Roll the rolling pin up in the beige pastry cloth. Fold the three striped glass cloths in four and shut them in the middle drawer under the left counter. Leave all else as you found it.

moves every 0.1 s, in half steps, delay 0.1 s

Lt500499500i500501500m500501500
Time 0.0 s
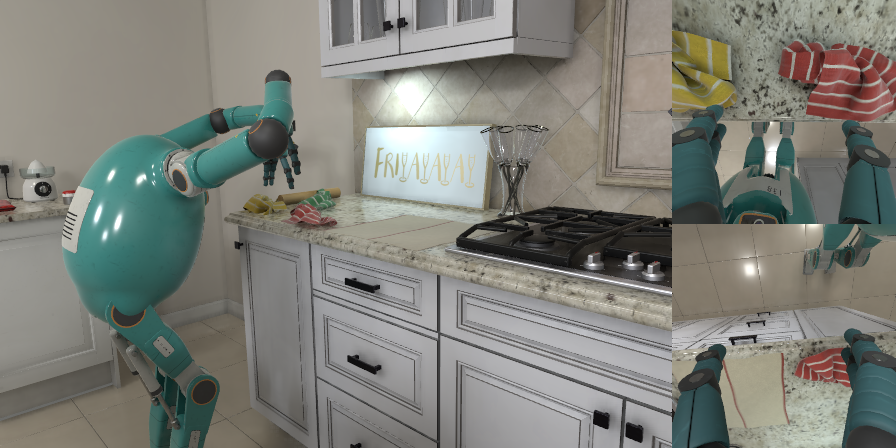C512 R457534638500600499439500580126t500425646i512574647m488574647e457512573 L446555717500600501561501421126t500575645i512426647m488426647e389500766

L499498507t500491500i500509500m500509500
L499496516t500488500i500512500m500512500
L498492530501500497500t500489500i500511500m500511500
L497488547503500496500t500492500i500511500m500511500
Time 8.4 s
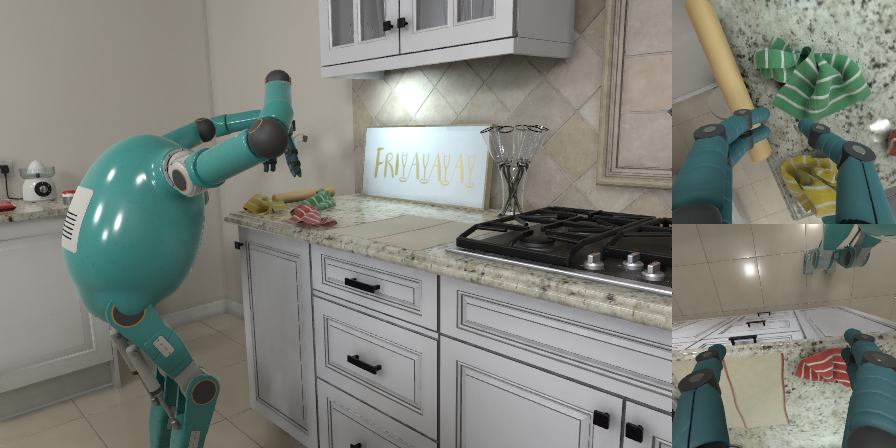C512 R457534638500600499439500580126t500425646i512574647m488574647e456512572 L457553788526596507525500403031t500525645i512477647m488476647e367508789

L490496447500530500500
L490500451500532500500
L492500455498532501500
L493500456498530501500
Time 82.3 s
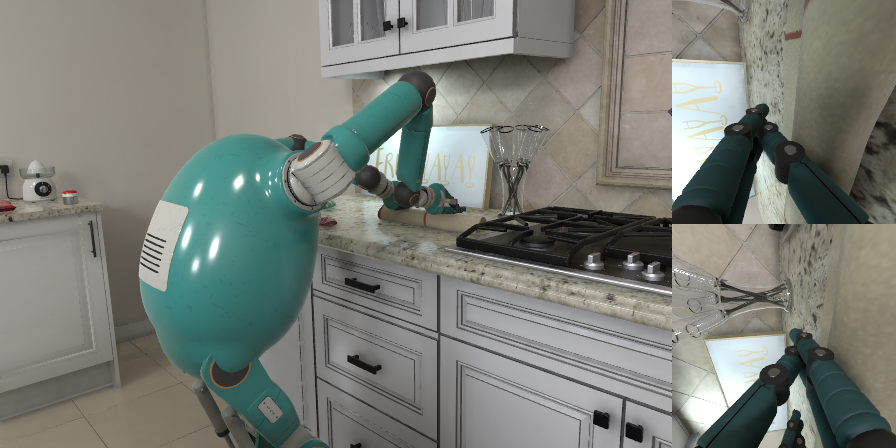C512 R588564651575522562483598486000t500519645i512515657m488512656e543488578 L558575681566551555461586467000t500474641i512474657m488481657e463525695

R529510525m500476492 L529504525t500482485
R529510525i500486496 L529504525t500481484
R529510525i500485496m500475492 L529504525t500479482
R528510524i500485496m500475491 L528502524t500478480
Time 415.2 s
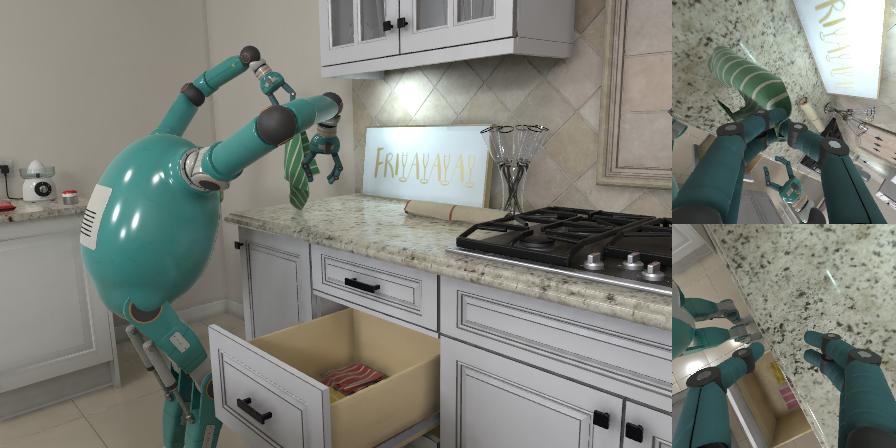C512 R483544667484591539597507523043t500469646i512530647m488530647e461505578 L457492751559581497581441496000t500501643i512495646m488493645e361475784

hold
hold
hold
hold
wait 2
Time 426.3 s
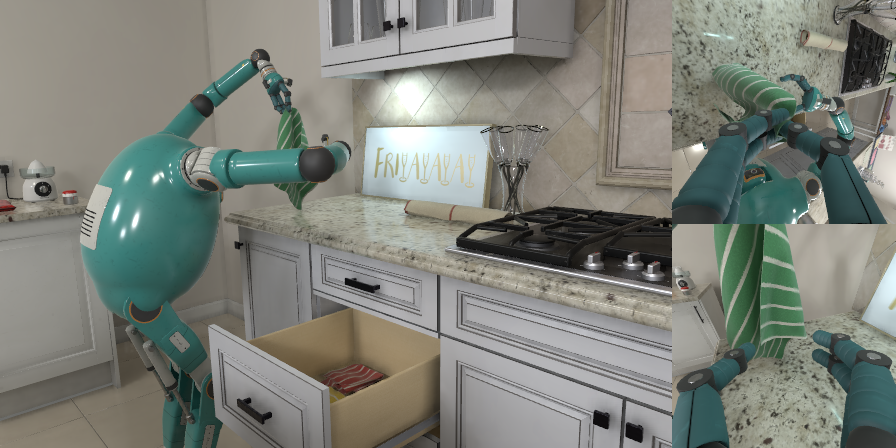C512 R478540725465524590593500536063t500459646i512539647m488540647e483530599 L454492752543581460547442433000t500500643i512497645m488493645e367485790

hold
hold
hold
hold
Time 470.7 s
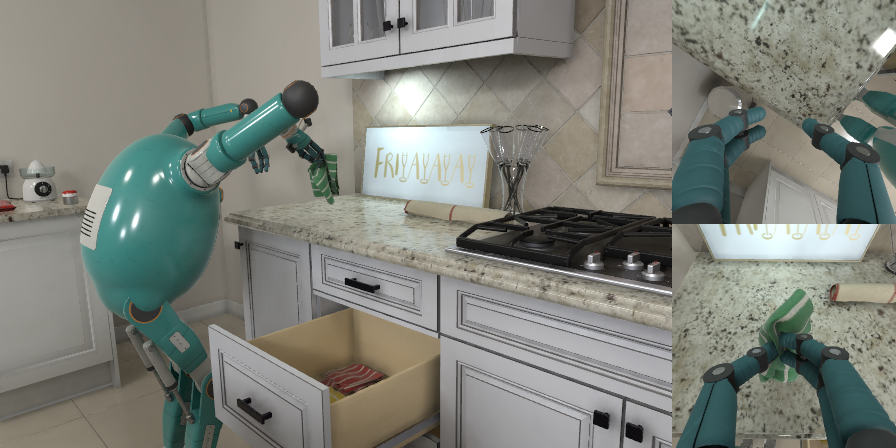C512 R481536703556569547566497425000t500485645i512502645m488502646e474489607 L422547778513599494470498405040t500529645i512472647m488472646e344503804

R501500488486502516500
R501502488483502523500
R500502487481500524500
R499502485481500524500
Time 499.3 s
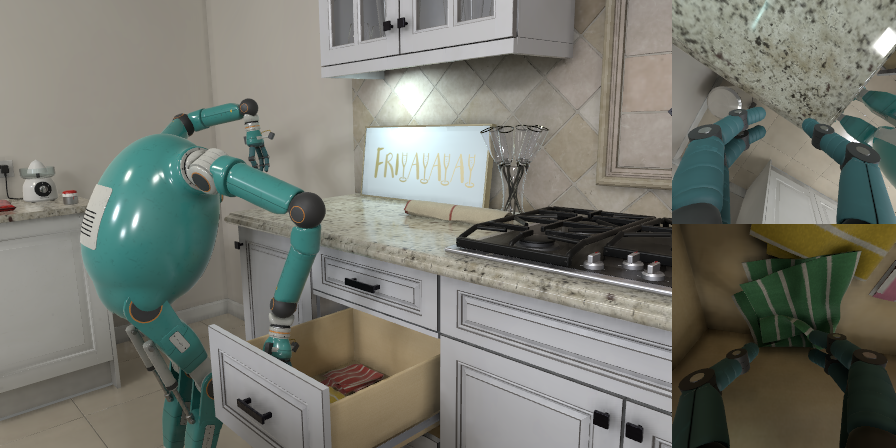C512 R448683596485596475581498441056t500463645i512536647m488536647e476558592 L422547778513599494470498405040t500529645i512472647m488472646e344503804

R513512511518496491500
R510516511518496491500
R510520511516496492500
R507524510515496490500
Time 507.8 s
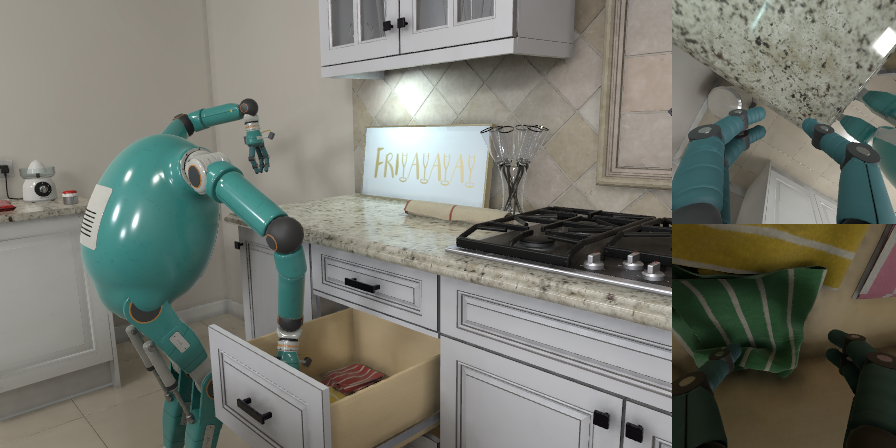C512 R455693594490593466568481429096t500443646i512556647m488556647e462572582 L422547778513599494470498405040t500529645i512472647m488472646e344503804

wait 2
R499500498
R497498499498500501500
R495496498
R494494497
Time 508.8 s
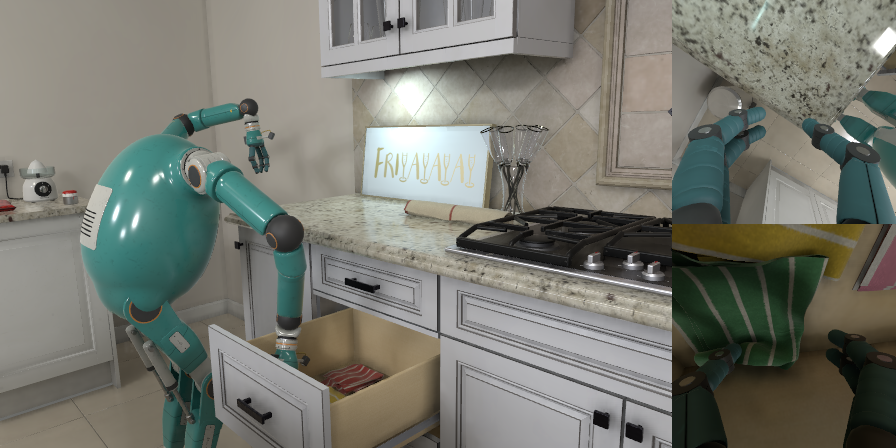C512 R453691593488593465568482429096t500443646i512556647m488556647e462571582 L422547778513599494470498405040t500529645i512472647m488472646e344503804

R486498491496500505500
R486500491497500504500
R485500490497500504500
R484502491497500504500
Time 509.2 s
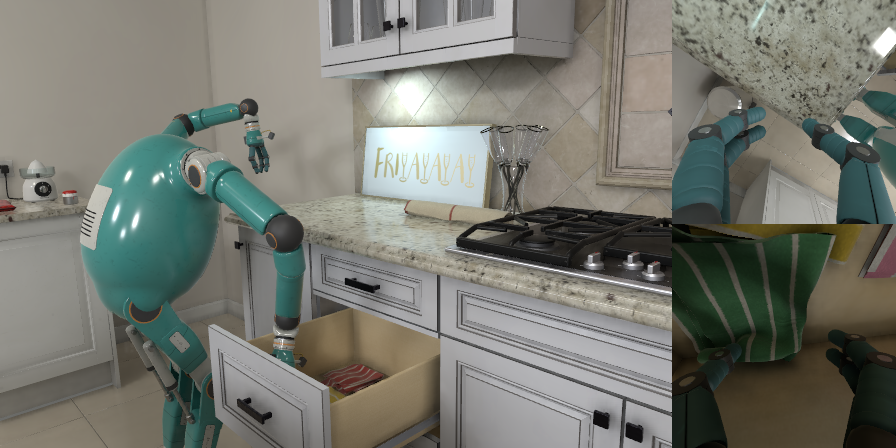C512 R451691591485591462569482430096t500443646i512556647m488556647e462571581 L422547778513599494470498405040t500529645i512472647m488472646e344503804

R485504490497500504500
R485506490496500502500
R485510490496500502500
R486510491
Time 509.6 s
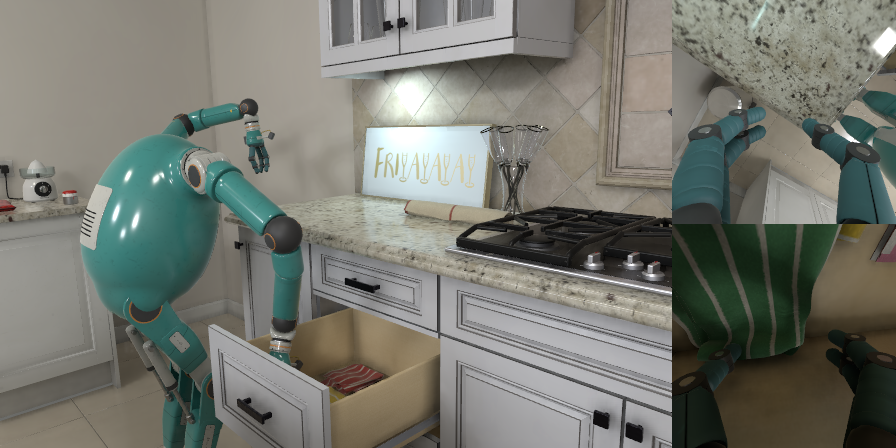C512 R447691589483590460569482430096t500443646i512556647m488556647e461572581 L422547778513599494470498405040t500529645i512472647m488472646e344503804

R492506493499500503500
R498498496
R501490502
R504482503
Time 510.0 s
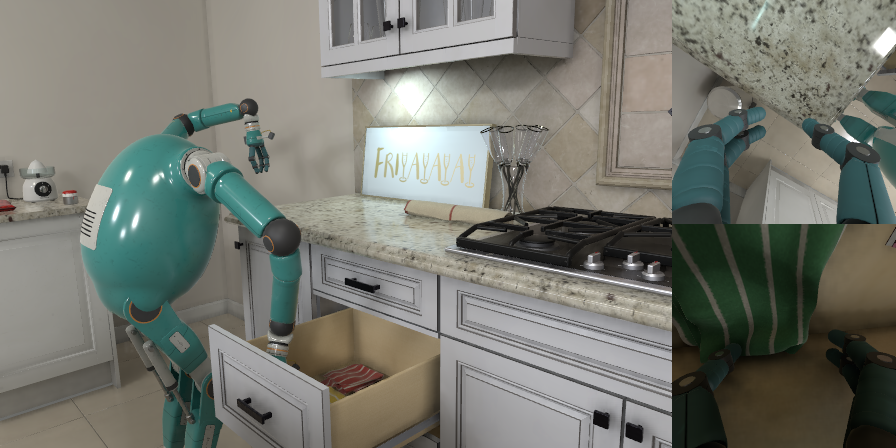C512 R445692588482590459570482430096t500443646i512556647m488556647e460573581 L422547778513599494470498405040t500529645i512472647m488472646e344503804

R506480503501500497500
R505482504503500496500
R504484503
R505484502504500498500
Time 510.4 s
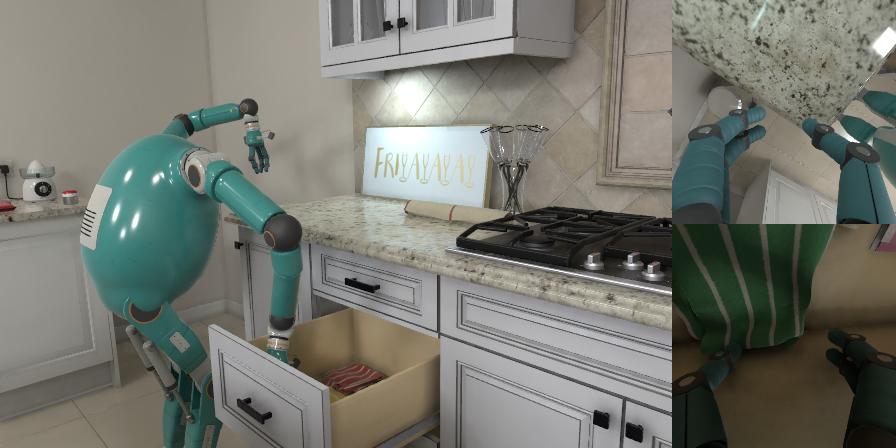C512 R446689588483590460569482430096t500443646i512556647m488556647e461570580 L422547778513599494470498405040t500529645i512472647m488472646e344503804

R506484503503500496500
R505484502503500496500
R506486503
R508488503502500499500
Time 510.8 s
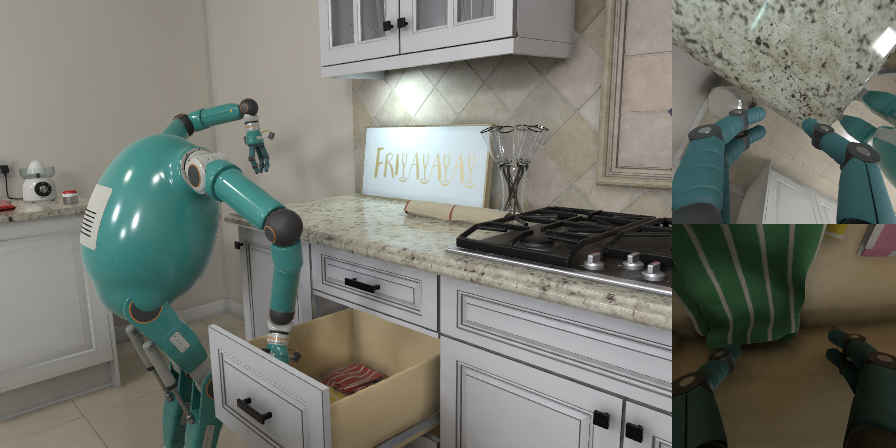C512 R447685589485591462569482430096t500443646i512556647m488556647e462566578 L422547778513599494470498405040t500529645i512472647m488472646e344503804

R508490503501500497500
R505492502501500497500
R503494501
R503496501502500499500
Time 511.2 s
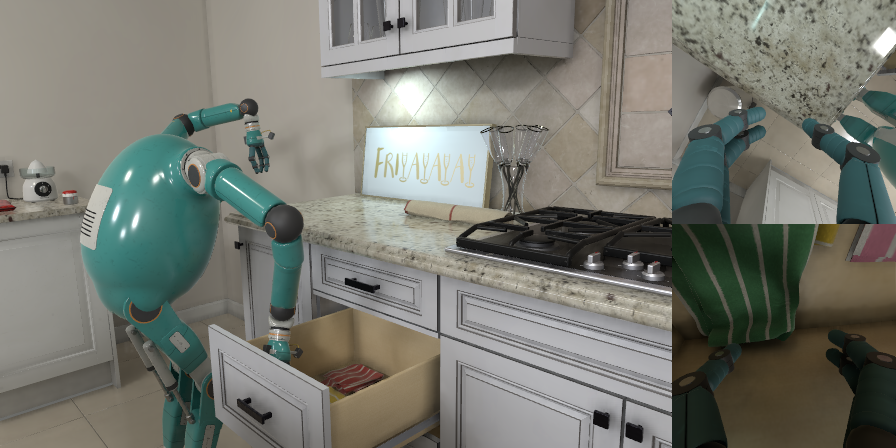C512 R449683589487592462569481430096t500443646i512556647m488556647e463564578 L422547778513599494470498405040t500529645i512472647m488472646e344503804

hold
hold
hold
R508494498507502501500t500509500i500492500m500491500
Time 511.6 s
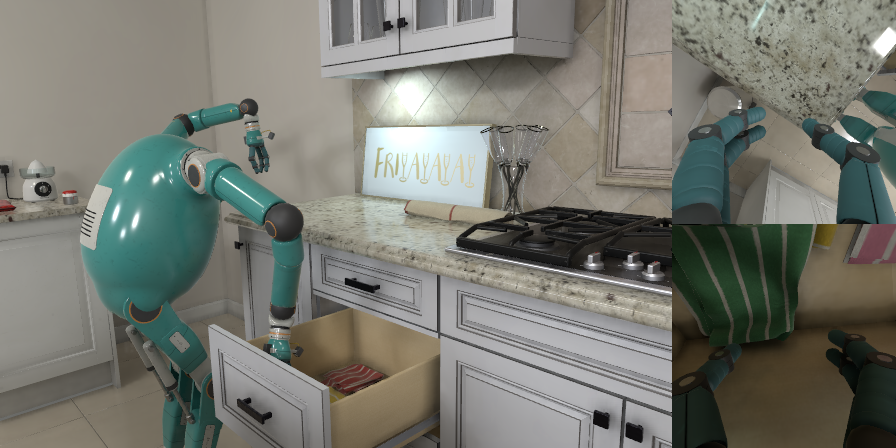C512 R449682590487592463569482430096t500443646i512556647m488556647e463563577 L422547778513599494470498405040t500529645i512472647m488472646e344503804

R516486496513502500500t500512500i500488500m500488500
R524478494518504500500i500488500m500488500
R528474494525504500500t500507500i500489500m500490500
R530472493528504501500i500495500m500495500
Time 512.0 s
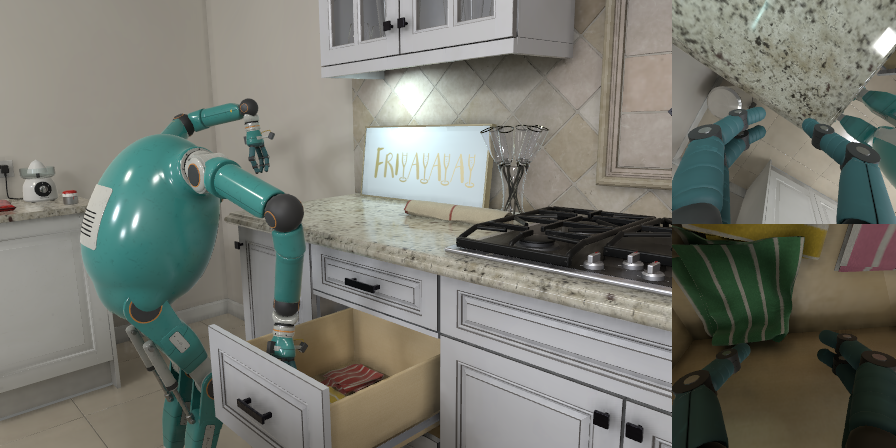C512 R453679589487596474567489427074t500454646i512545647m488545647e463557575 L422547778513599494470498405040t500529645i512472647m488472646e344503804

R530472493527504499500t500504500i500495500m500496500
R531472495527504499500t500496500i500498500
R528472494528504501500t500508499i500489499m500489499
R526476493523502501500t500502500i500499500m500499500
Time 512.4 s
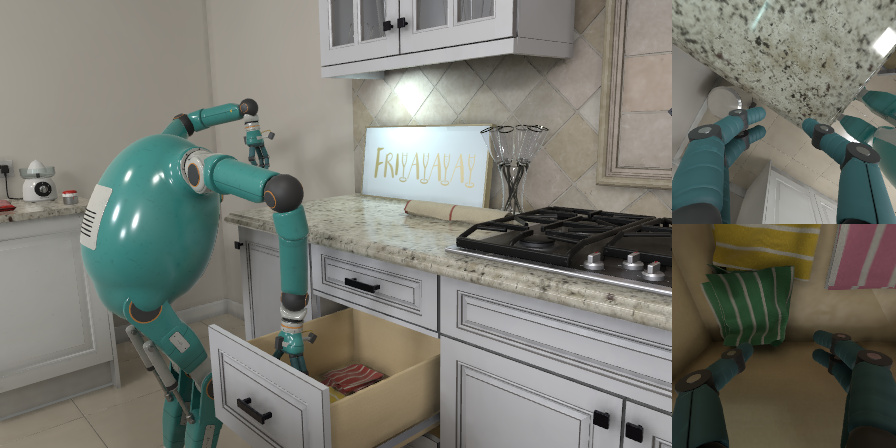C512 R459673588487599492565503424067t500456646i512540647m488540647e464545573 L422547778513599494470498405040t500529645i512472647m488472646e344503804

R520484496515502499500t500513498i500492499m500493499
R512492498508502498500t500501500i500504500m500504500
Rt500499500
hold
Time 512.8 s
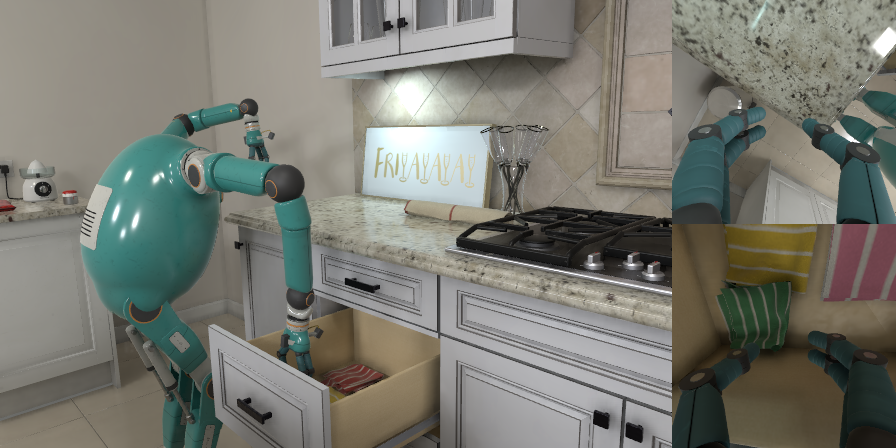C512 R464669588488599505564512424055t500463645i512535646m488536646e465539573 L422547778513599494470498405040t500529645i512472647m488472646e344503804

hold
hold
hold
R496500502
R491502505498500501500
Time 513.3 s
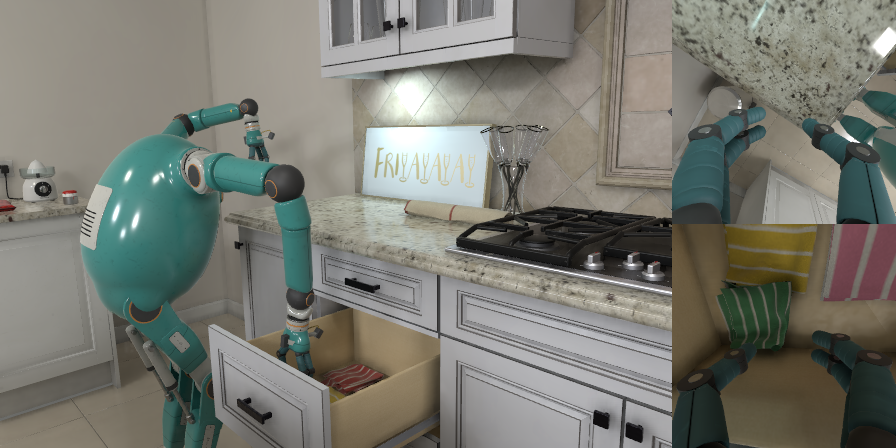C512 R463669588487599505564512424061t500460645i512539646m488539646e465539573 L422547778513599494470498405040t500529645i512472647m488472646e344503804

R487506509496498500500
R483508511494498501500
R481510515492500502500
R474512516491500500500e502518504
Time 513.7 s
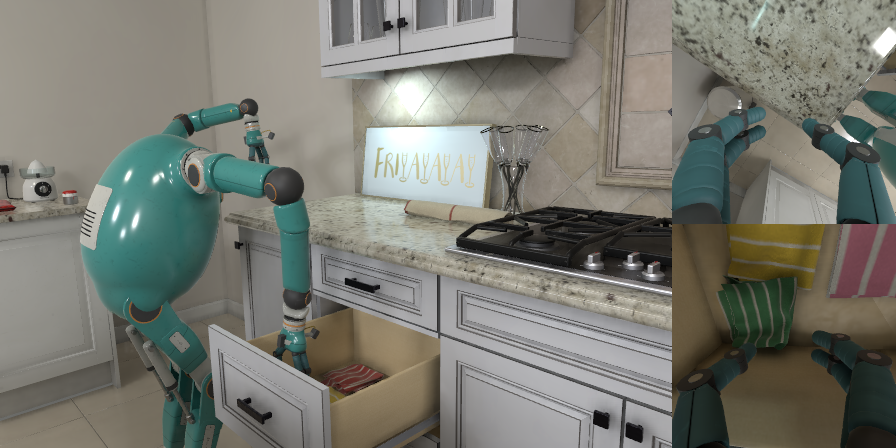C512 R460671590486599501564510424061t500460645i512539646m488539646e464541573 L422547778513599494470498405040t500529645i512472647m488472646e344503804

R474514516489498501500e503522505
R475516518489498501500
R474516516488498499500
R473518514489498501500
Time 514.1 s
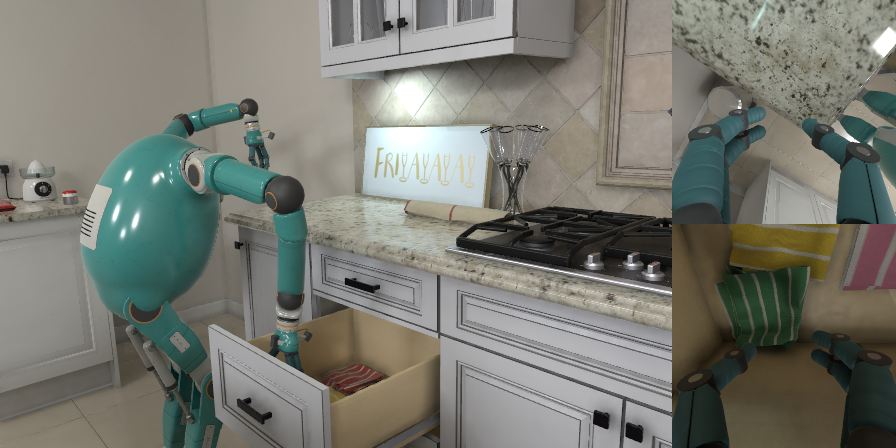C512 R454674593486599493565504424061t500460645i512539646m488539646e464546573 L422547778513599494470498405040t500529645i512472647m488472646e344503804

R476520510489498501500
R479520511489498501500
R478522509489498501500
R479524507489498501500
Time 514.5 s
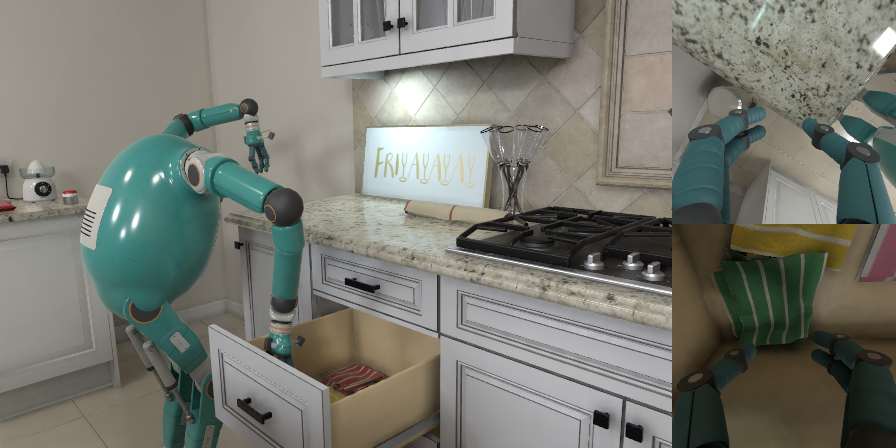C512 R449678595485598485566499425061t500460645i512539646m488539646e463553574 L422547778513599494470498405040t500529645i512472647m488472646e344503804

R480524504489498501500
R481522503489500501500
R483524502490500503500
R484526499493498504500
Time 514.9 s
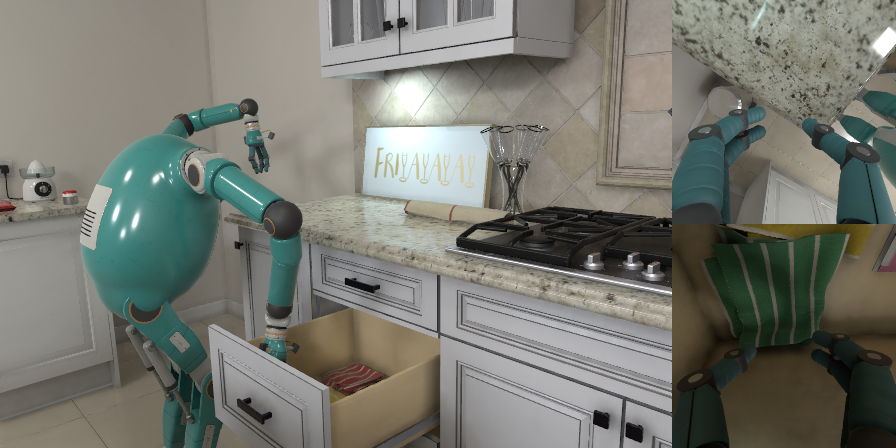C512 R445684596484596477567493426061t500460645i512539646m488539646e462561576 L422547778513599494470498405040t500529645i512472647m488472646e344503804

R484528499494498506500
R485530497494500506500
R489532497496500505500
R492532497497500504500
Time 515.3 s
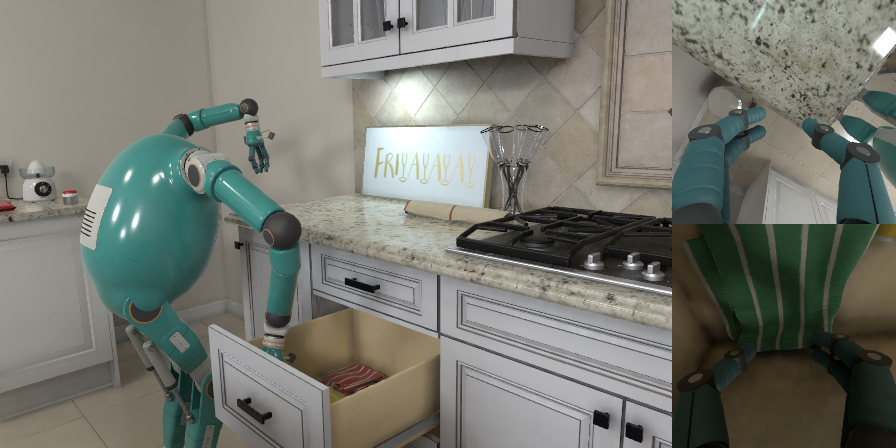C512 R442690595480594472568493427061t500460645i512539646m488539646e461568579 L422547778513599494470498405040t500529645i512472647m488472646e344503804

R496530500
R496528500
R497524499
R497520499
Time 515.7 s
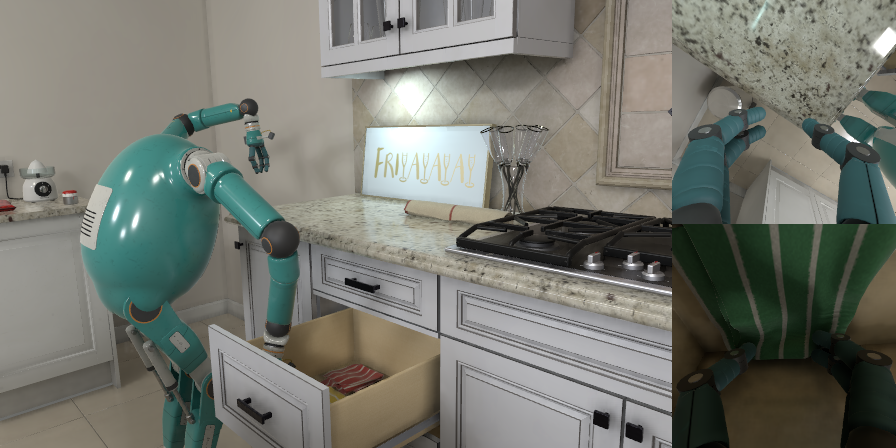C512 R441696595479594472568493427061t500460645i512539646m488539646e459574581 L422547778513599494470498405040t500529645i512472647m488472646e344503804

R499516498
R500510500
R500506500
hold
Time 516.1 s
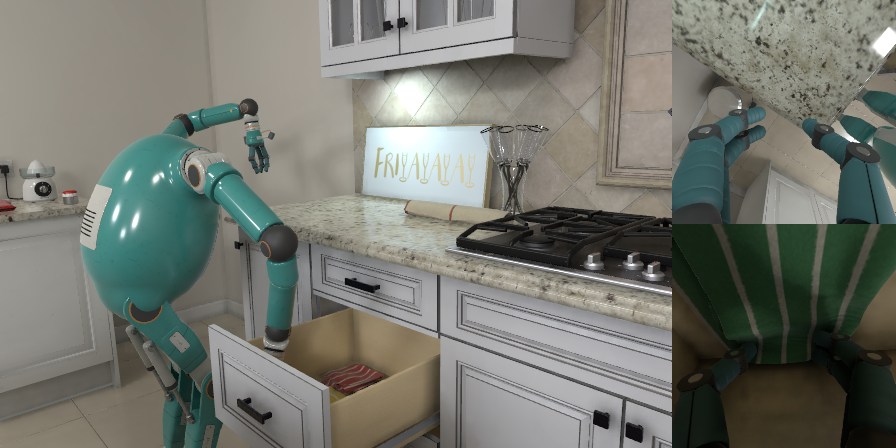C512 R441699595479594472568493427061t500460645i512539646m488539646e458577582 L422547778513599494470498405040t500529645i512472647m488472646e344503804

hold
R500496500t500504500i500496500m500496500
R500486500t500505500i500495500m500495500
R503474501
R505466502t500505500i500496500m500496500
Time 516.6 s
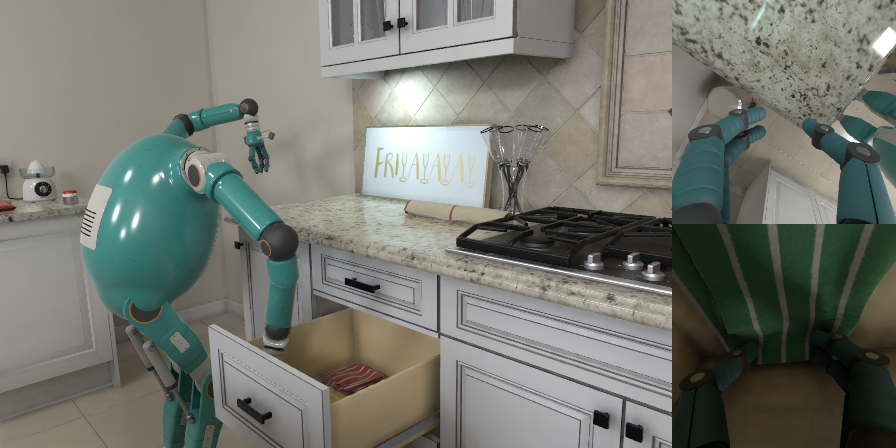C512 R440697595479594472568493427055t500464645i512536646m488536646e459576582 L422547778513599494470498405040t500529645i512472647m488472646e344503804

R507460501502500499500t500516496i500488498m500488498
R507456501503500496500t500523493i500482496m500482496
R513456500504500495500t500497501i500501501m500501501
R522458499507500492500
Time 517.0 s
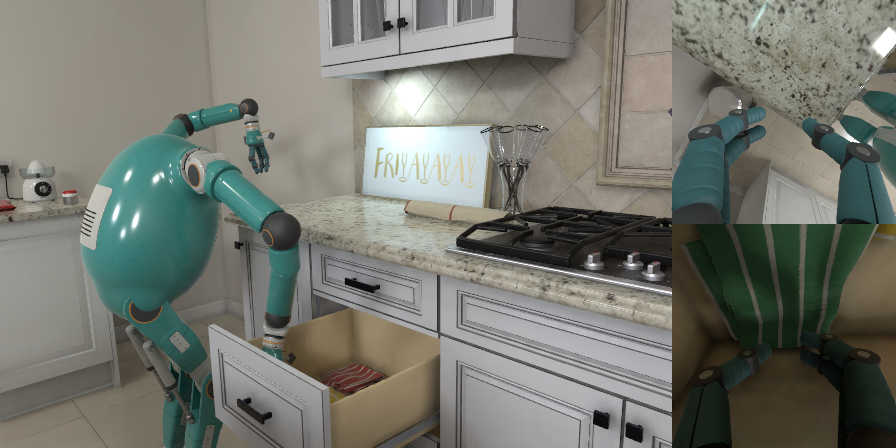C512 R442688595481594473568493427024t500481641i512523644m488523644e461569579 L422547778513599494470498405040t500529645i512472647m488472646e344503804

R530462498509500491500
R533464494509500491500
R533464494510502493500i500502500m500502500
R532466492512502496500
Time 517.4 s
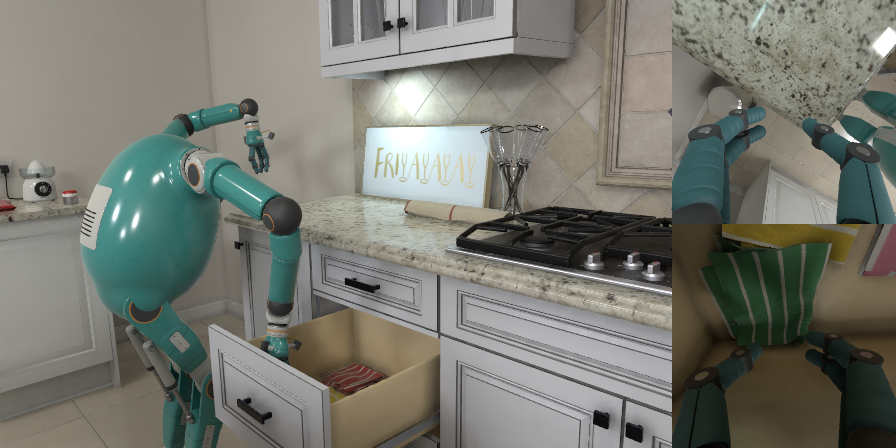C512 R448680595487597479567493426048t500467646i512532647m488532647e462559575 L422547778513599494470498405040t500529645i512472647m488472646e344503804

R534468487515502499500
R533470485516502501500
R534472482517502502500
R534472482519502501500
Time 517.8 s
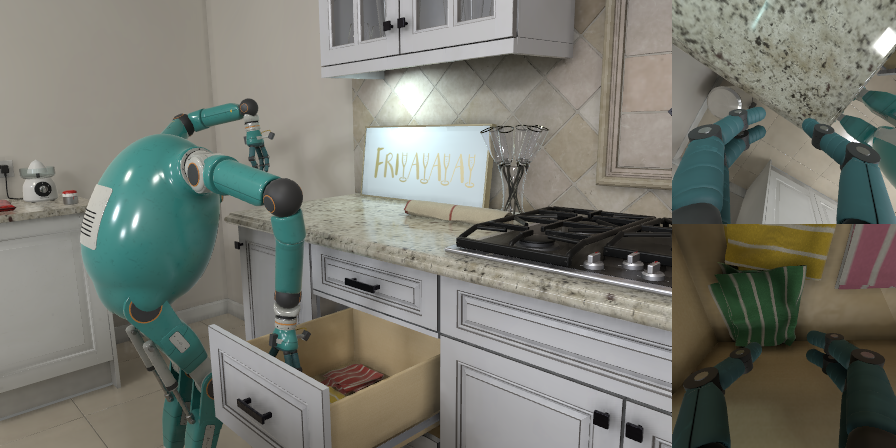C512 R455674593488599489566499425049t500466646i512533647m488533647e463547573 L422547778513599494470498405040t500529645i512472647m488472646e344503804

R534476482517502502500
R530480484514502501500
R523486488512502501500
R515492490507502501500
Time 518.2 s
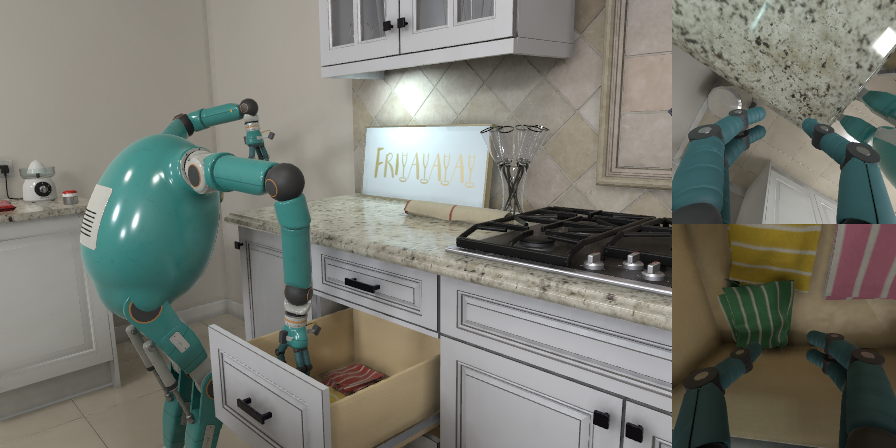C512 R463668589488599502564510424050t500466646i512533647m488533647e465538573 L422547778513599494470498405040t500529645i512472647m488472646e344503804

R507496496
R502498499
hold
hold
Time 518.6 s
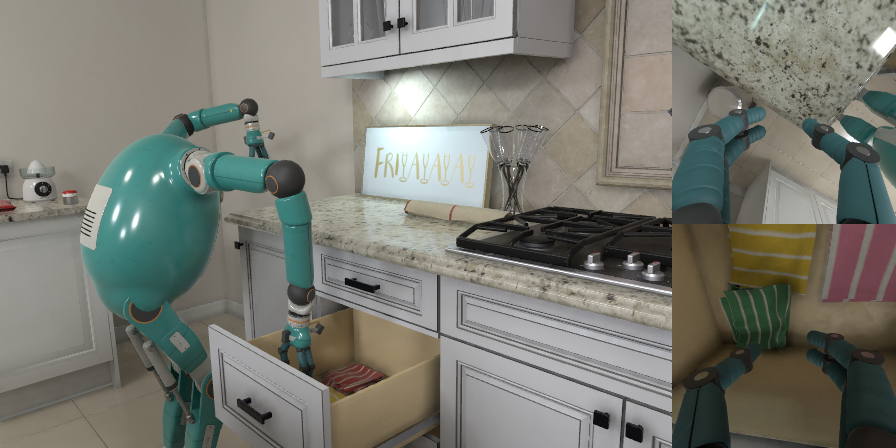C512 R464667588487599505564512424050t500466646i512533647m488533647e465537573 L422547778513599494470498405040t500529645i512472647m488472646e344503804

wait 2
Re490500489
Re482506483
R499500498e482504483
Re482502483
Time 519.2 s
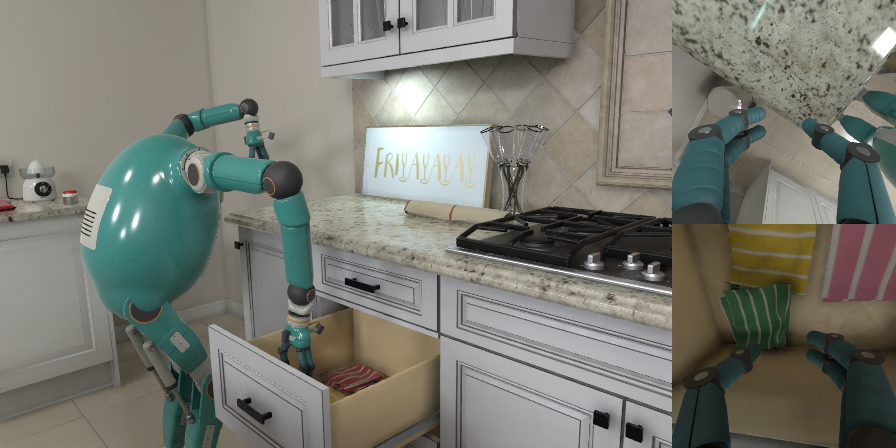C512 R464667588487599505564512424050t500466646i512533647m488533647e463537571 L422547778513599494470498405040t500529645i512472647m488472646e344503804

R499500498e483506484
Re479506482
R502500499499502498500e479504482
R501500497e476510481
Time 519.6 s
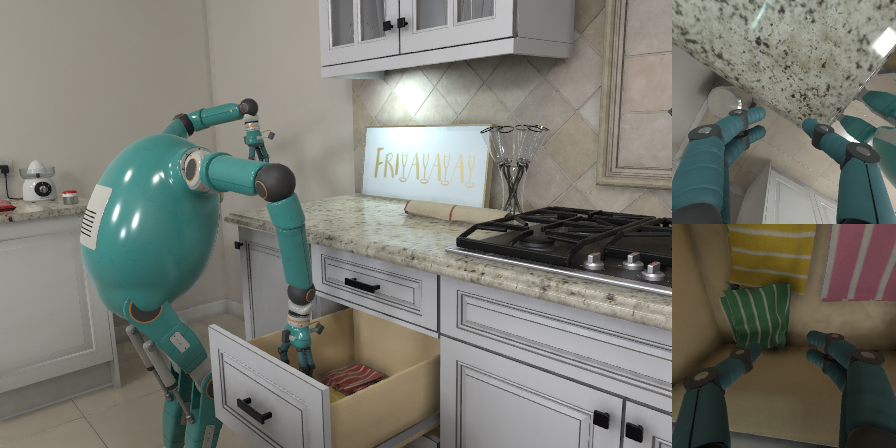C512 R464667588487599505564512424050t500466646i512533647m488533647e459538568 L422547778513599494470498405040t500529645i512472647m488472646e344503804

R502500499e477510483
R503500496e474508480
R501500497e471512479
Re465516478
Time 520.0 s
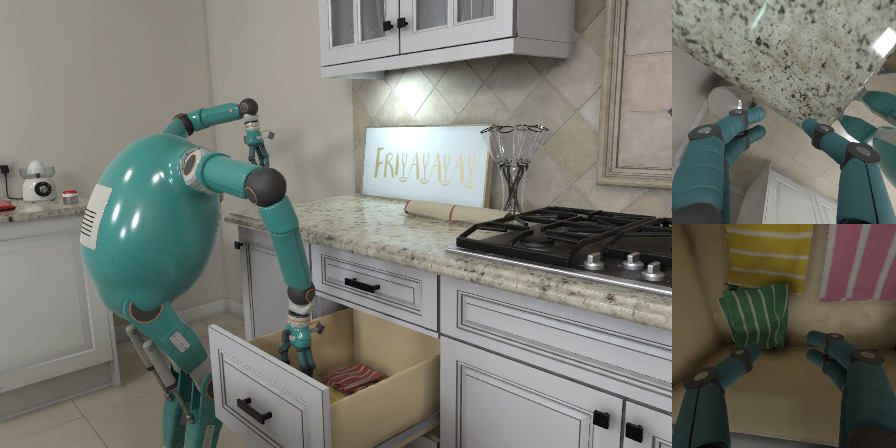C512 R464667588487599505564512424050t500466646i512533647m488533647e454540564 L422547778513599494470498405040t500529645i512472647m488472646e344503804

R502498499e463514477
R503500496e458522477
R501500497499502498500e454526477
R501498497e447528476
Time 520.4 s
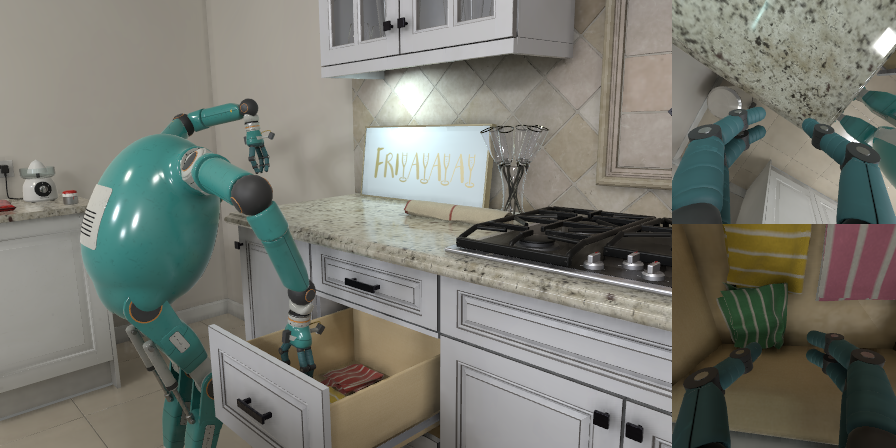C512 R464667588487599505564512424050t500466646i512533647m488533647e446544559 L422547778513599494470498405040t500529645i512472647m488472646e344503804

R501500497e447536481
R501500497e446536483
R501500497e443540487
R501500497e441544491
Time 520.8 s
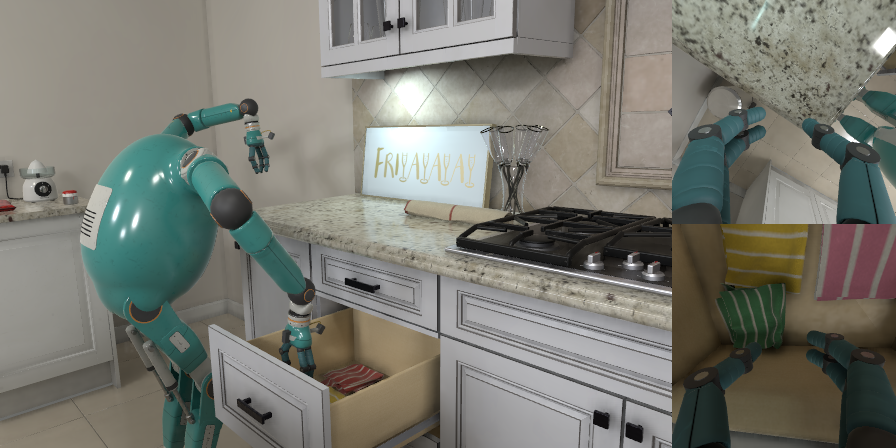C512 R464667588487599505564512424050t500466646i512533647m488533647e434551554 L422547778513599494470498405040t500529645i512472647m488472646e344503804

R501500497497500499500e441546495
R501500497e446548501
R499500498e446556508
R499500498e443556512
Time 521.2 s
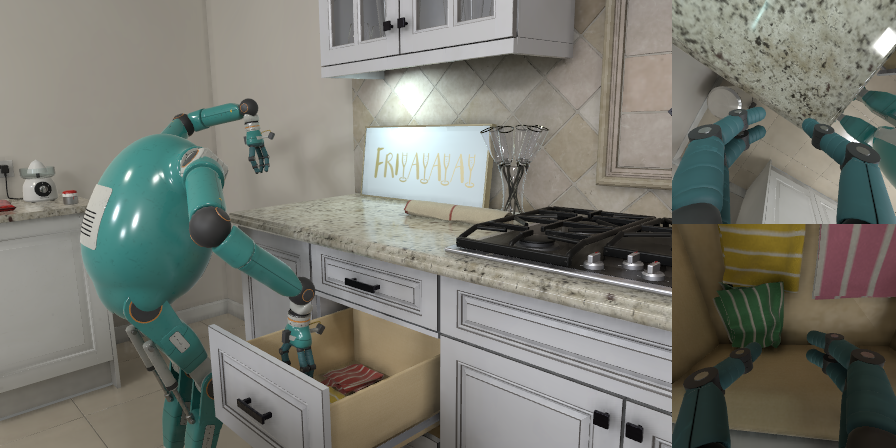C512 R464667588487599505564512424050t500466646i512533647m488533647e422561553 L422547778513599494470498405040t500529645i512472647m488472646e344503804

R499500498500502500500e449556518
Re453556523
R499500498t500503500i500497500m500497500e456556528
R500498500499500498500t500511500i500489500m500489500e467536520
